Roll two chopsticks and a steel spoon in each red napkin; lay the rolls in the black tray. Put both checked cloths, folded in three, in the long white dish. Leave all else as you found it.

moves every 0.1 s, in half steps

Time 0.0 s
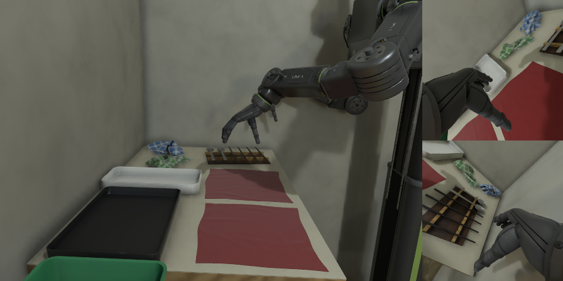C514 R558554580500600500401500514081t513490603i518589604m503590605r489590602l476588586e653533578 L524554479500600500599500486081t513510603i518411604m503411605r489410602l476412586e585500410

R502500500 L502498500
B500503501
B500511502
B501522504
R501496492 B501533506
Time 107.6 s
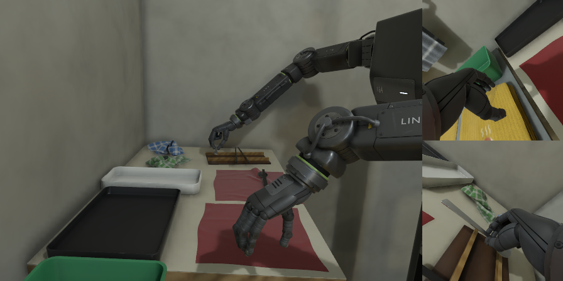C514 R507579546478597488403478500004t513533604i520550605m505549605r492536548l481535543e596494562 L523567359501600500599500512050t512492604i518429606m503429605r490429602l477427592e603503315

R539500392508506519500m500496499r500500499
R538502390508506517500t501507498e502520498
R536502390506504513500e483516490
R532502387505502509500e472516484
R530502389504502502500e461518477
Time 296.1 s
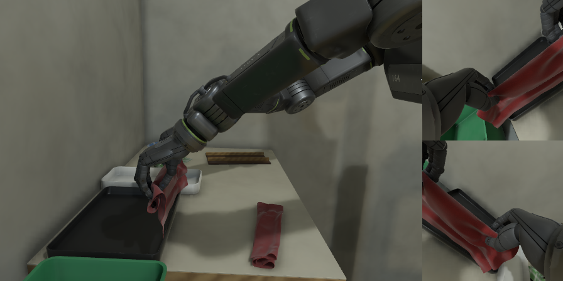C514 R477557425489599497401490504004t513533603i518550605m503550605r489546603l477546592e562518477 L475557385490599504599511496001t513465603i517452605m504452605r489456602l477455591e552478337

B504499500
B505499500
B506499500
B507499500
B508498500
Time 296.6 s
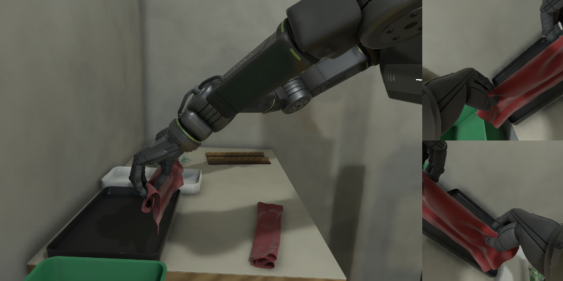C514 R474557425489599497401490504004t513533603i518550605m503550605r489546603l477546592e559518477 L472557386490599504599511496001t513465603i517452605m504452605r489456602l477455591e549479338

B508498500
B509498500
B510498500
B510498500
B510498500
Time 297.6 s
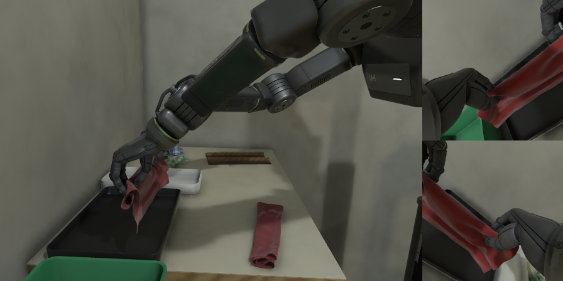C514 R464557428489599497401490504004t513533603i518550605m503550605r489546603l477546592e549518480 L462557388490599504599511496001t513465603i517452605m504452605r489456602l477455591e539478341

B506499500
B505499500
B504499500
B503499500
hold
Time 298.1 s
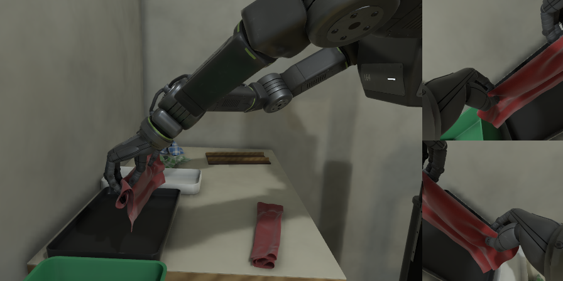C514 R462557429489599497401490504004t513533603i518550605m503550605r489546603l477546592e547518481 L460557389490599504599511496001t513465603i517452605m504452605r489456602l477455591e536478341

hold
B502500500
B504500500
B505499500
B506499500
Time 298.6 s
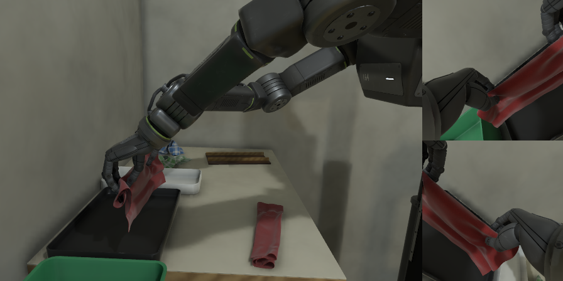C514 R460557429489599497401489504004t513533603i518550605m503550605r489546603l477546592e545518481 L459557389489599504599511496001t513465603i517452605m504452605r489456602l477455591e535479342

B508498500
B509498499
B509498500
B509498500
B510498500
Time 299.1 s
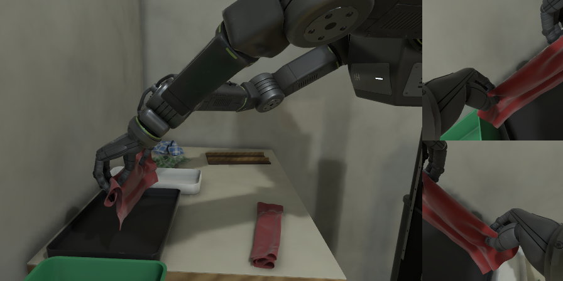C514 R456557430489599497401490504004t513533603i518550605m503550605r489546603l477546592e541518482 L454557391490599504599511496001t513465603i517452605m504452605r489456602l477455591e530479343

B510498500
B510498500
B509498500
B508499500
B507499500
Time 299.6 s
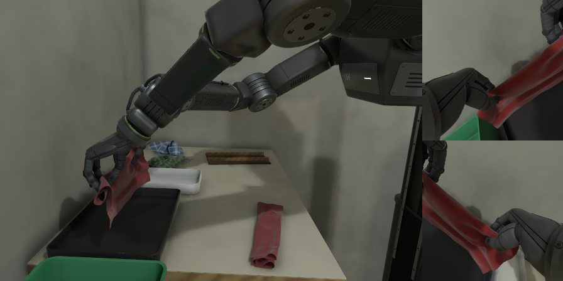C514 R450558432489599497401490504004t513533603i518550605m503550605r489546603l477546592e536518484 L449557392490599504599511496001t513465603i517452605m504452605r489456602l477455591e525478344

B506499500
B505499500
B504499500
hold
hold
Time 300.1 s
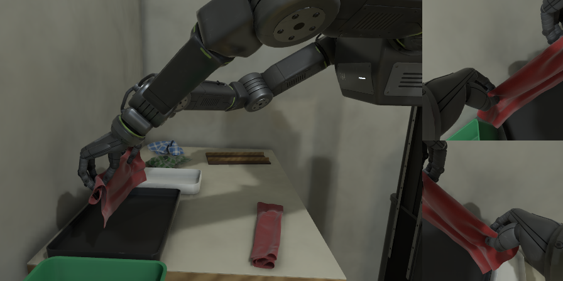C514 R448558432489599497401490504004t513533603i518550605m503550605r489546603l477546592e533518484 L446557393490599504599511496001t513465603i517452605m504452605r489456602l477455591e523478345

B501500500
B503499500
B505499500
B506499500
B507499500
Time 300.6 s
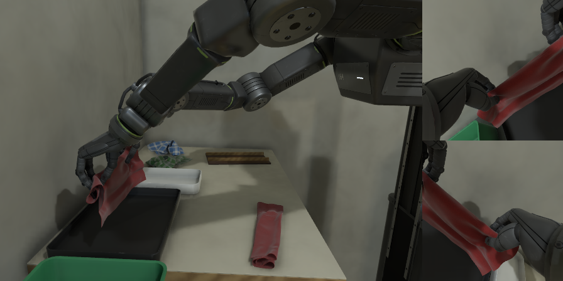C514 R446557433489599497401490504004t513533603i518550605m503550605r489546603l477546592e531518485 L445557393490599504599511496001t513465603i517452605m504452605r489456602l477455591e521479345

B508498500
B509498500
B510498500
B510498499
B510498499
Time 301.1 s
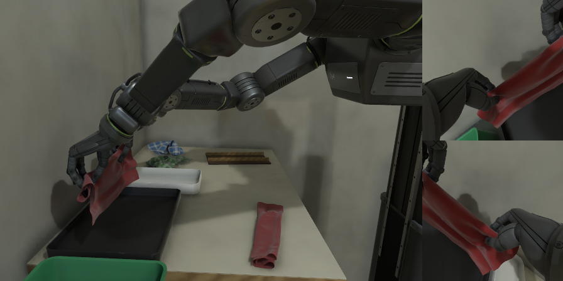C514 R442557434489599497401489504004t513533603i518550605m503550605r489546603l477546592e527518486 L440557395490599504599511496001t513465603i517452605m504452605r489456602l477455591e516479347

B510498500
B509498501
B508498500
B507499500
B507499500
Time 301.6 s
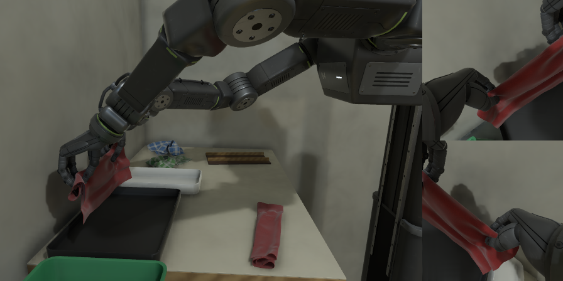C514 R437557435489599497401490504004t513533603i518550605m503550605r489546603l477546592e522518487 L435557396490599504599511496001t513465603i517452605m504452605r489456602l477455591e511478348

B505499500
B504499500
hold
hold
B502500500
